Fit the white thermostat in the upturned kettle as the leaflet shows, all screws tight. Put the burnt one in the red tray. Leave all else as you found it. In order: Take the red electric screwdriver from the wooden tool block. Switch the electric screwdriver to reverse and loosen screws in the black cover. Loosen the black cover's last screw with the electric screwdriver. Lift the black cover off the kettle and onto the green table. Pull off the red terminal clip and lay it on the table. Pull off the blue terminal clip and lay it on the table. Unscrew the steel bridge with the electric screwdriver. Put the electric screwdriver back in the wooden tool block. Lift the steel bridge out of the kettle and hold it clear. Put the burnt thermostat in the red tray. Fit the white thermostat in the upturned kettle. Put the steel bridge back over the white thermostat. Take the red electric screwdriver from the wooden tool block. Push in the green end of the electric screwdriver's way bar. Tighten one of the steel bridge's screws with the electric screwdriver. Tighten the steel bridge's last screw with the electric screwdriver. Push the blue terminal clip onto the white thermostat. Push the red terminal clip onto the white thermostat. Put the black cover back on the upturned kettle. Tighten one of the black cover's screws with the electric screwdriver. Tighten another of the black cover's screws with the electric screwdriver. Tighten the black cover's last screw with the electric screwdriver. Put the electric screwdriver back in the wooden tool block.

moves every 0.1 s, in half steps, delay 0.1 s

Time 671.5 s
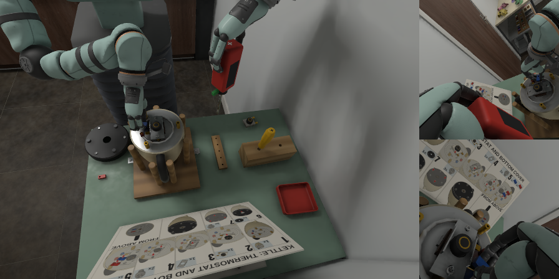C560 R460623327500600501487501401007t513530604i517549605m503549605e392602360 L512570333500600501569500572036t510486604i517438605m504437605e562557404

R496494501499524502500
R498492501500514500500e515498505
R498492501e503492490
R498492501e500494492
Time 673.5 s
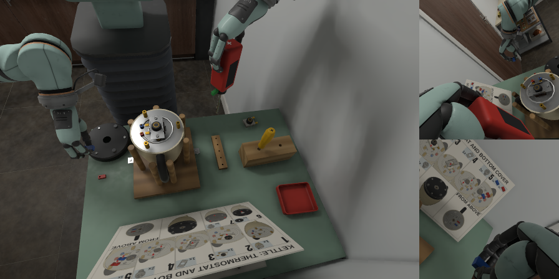C560 R431616301501600501513501401008t512529604i518549605m503550606e359588344 L512569333500600500569500572036t512486604i517438605m504437605e562557405

R466556473499490498500
R479576485
R486588492
R491592495500500500500
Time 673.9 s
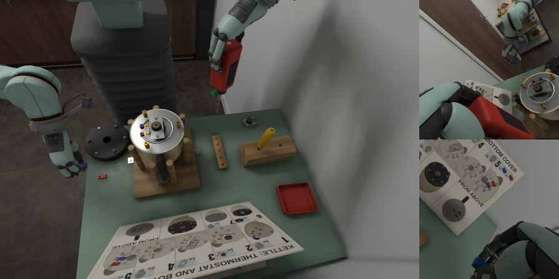C560 R425630295501600501520501402008t512529604i518549605m503550606e351589347 L512570333500600501569500572036t512486604i517438605m504437605e562557405

R492594498e507522517
R490592497e512520514
R490594497e518522516
R493592496e523522513 Lt503466489
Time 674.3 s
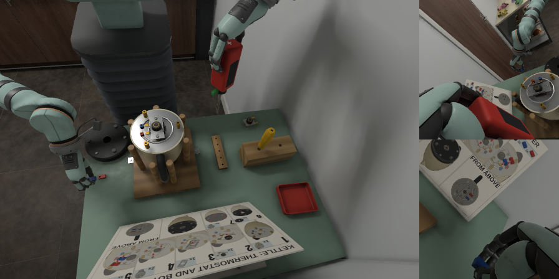C560 R423651293501600501520501402008t512529604i518549605m503550606e352594351 L512570333500600500569500572036t512486604i517438605m504437605e562557405

R492584498e526520510
R494574500e526518510
R496550501
R499526504t502508497i499495498m500497498
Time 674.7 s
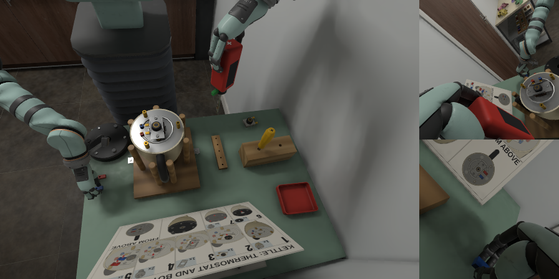C560 R421669292501600501520501402008t512529604i518549605m503550606e357598353 L512570333500600501569500572036t512486604i517438605m504437605e562557405

R499510504t500503499i500498499m500499499
Rt500499500i500501500m500501500
Ri500502500m500502500
Rt500498500i500502500m500502500
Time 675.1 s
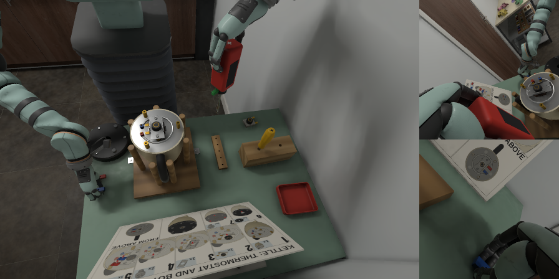C560 R422672292501600501520501402010t512528604i518550605m503550605e359599354 L512570333500600500569500572036t511486604i517438605m504437605e562557405

Rt500498500i500503500m500503500
Rt500494500i500506500m500506500
Rt500494500i500506500m500506500
Rt500494500i500506500
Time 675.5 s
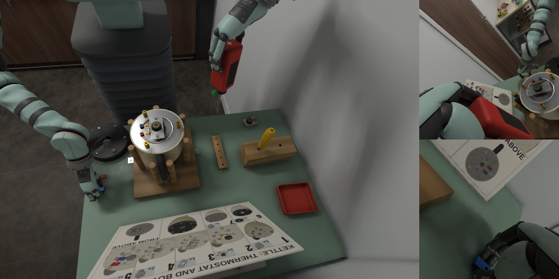C560 R422672292501600501520501402017t512525604i518554605m503555605e359599354 L512570333500600501569500572036t511486604i517438605m504437605e562558405

Rt500495500m500501500
Rt501497500
Rt501500500 Lt502466489
Rt501505500i500499500
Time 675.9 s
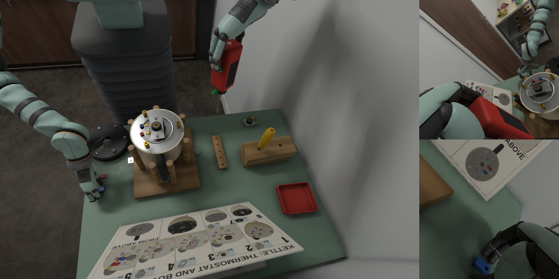C560 R422672292501600501520501402025t513520604i518558605m503557605e359599354 L512570333500600500569500572036t511486604i517438605m504437605e562558405

Rt501510499i500496500m500498500
Rt501512497i500494498m500497499
R499494502i500495499 L495496503
R499472502t500499500i500501500m500502500 L485496502500502500500
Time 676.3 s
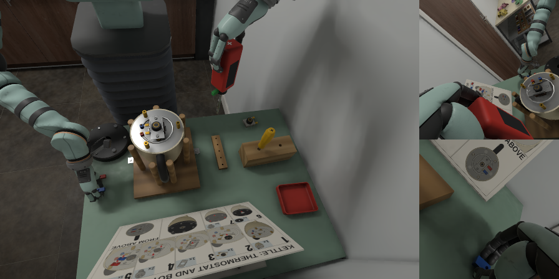C560 R422672292501600501520501402012t514530603i518553604m503555604e359599354 L512570333500600501569500572036t510486604i517438605m504437605e562558405

R498444501t499487502i500510501m500510501 L470498502500506500500
R498422506t499480502i500515501m500514501 L443500502500510500500
R500406508t499482502e471476487 L420504503500512500500e478518454
R500400508t500489500e474472482 L409504504498514499500e471520443
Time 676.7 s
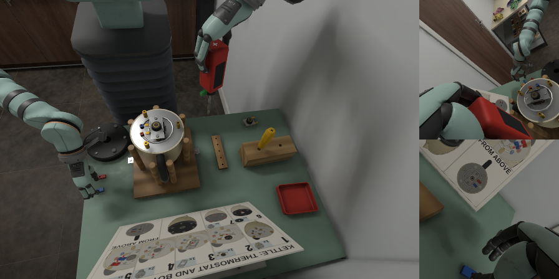C560 R422658293501600501520500402035t513517604i518564605m503565605e355597353 L503571333500600501573499568036t510486604i517438605m504437605e560558401

R500398506t500495500i500503500e479472481 L403504502498516499500
R502400507e485472481 L403506502500516500500
R502400509 L405506503499516502500
R502408509 L409506504499516502500
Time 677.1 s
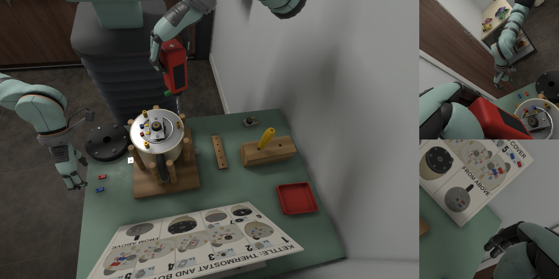C560 R422636294502600500520500402047t513510604i518569605m503569605e349591350 L482573333501600501581499559036t510486604i517438605m504437605e553562387

R502420509500498500500 L421508506500514500500t505466489m500514495
R502434513497492497500 L451514504498508501500
R506446516493484494500 L479520502
R508452523492476493500 L495512503
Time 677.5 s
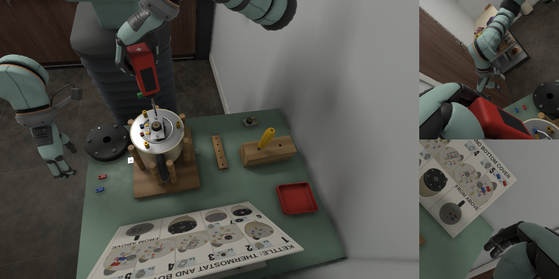C560 R423620296503600499525498403047t513509604i518569605m503569605e347586347 L468577333500600500585500552036t510486604i517438605m503437605e545564377

R510456528490470493500 L501500504500500500500
R511462533488468492500 Le493506496
R511468534488468490500
R509472532488468490500 L498496501
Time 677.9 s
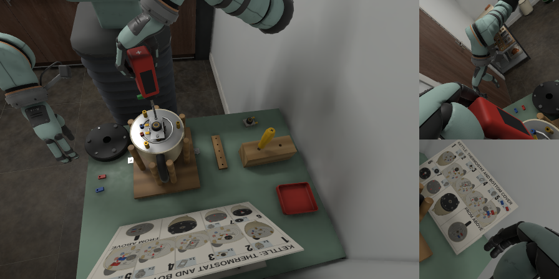C560 R426612302510599491545488412047t513509604i518569605m503569605e341583348 L468578333500600500585500552036t510486604i517438605m503437605e544567377

R510474530488470490500
R510476530488470490500
R510476530488468490500
R510476528488468490500
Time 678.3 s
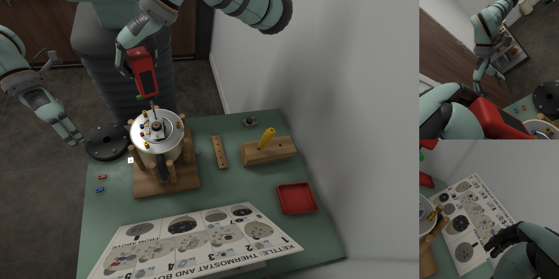C560 R428606308520597486564476427047t513509604i518569605m503569605e334581351 L467578333500600500585500552036t510486604i517438605m503437605e544567377

R508476528488468490500
R508478530488468490500e475476505
R510478530488470490500e478476504
R510476528488470490500
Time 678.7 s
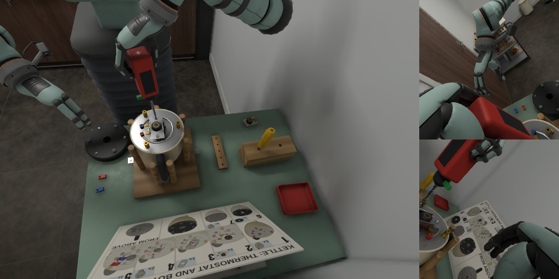C560 R431601314531594483577465447047t513509604i518569605m503569605e329577353 L468578333500600500585500552036t510486604i517438605m503437605e544567377

R508478528490470491500
R505486518493482494500
R502494507499494498500
hold
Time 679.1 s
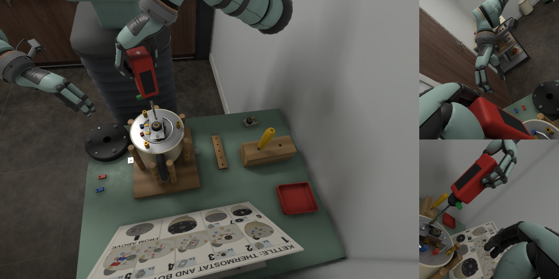C560 R432598319539591482583458463047t513509604i518569605m503569605e325573353 L467578333500600500585500552036t510486604i517438605m503437605e544567377

hold
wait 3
R501498504
hold
R501496502
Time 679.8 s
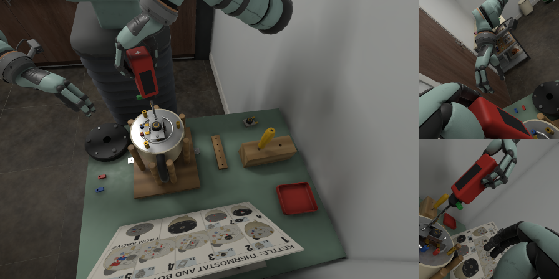C560 R432598319539591483583458463047t513509604i518569605m503569605e325573353 L467578333500600500585500552036t510486604i517438605m503437605e544567377

hold
hold
L500496506
L499496510
L500500508
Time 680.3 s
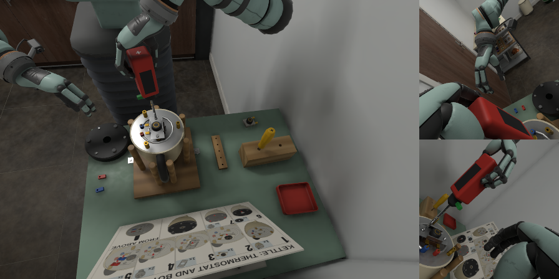C560 R433598319539591483583458463047t513509604i518569605m503569605e325573353 L468578334500600500585500552036t510486604i517438605m503437605e544567378

L501504504
hold
hold
hold
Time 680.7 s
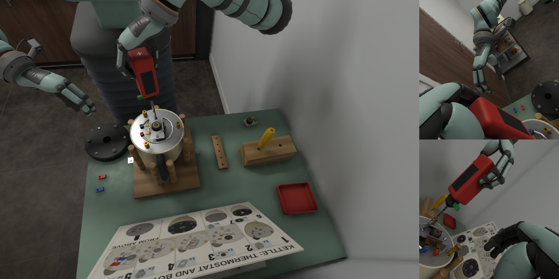C560 R433598319539591483583458463047t513509604i518569605m503569605e325573353 L468580334500600500585500552036t510486604i517438605m503437605e544568378

L499496504
hold
hold
hold
L499504502
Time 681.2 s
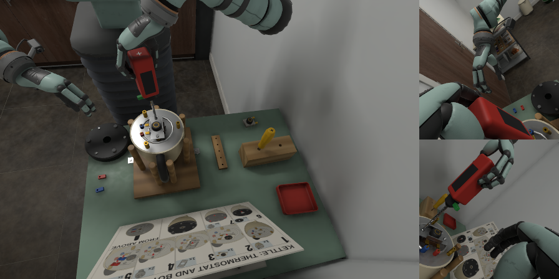C560 R433598319539591483583458463047t513509604i518569605m503569605e325573353 L467580334500600500585500552036t510486604i517438605m503437605e544568378

L499512502
L501512502
hold
hold
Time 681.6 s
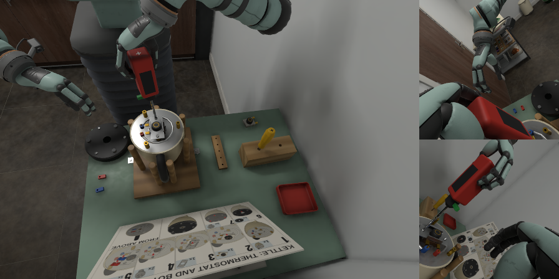C560 R432598319539591483583458463047t513509604i518569605m503569605e325573353 L467580335500600500585500552036t510486604i517438605m503437605e544569379

L502510499
Lt506466489m501513497
hold
L501510502
